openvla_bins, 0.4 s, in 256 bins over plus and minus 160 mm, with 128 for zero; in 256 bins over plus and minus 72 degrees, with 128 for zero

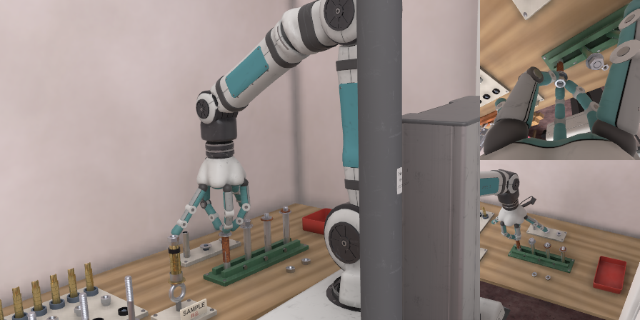R -33 137 1301, 5 98 21, 78 9 -62, 16, tips 0 -16 147, 111 -36 131, 10 13 146, -9 13 146, -109 -35 133. Camera 1337, -5 -98 -20

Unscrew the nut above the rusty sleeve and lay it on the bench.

128 128 128 125 64 115 0 128 130 127 123 130 132 127 125 127 130 126 127 134 130 133
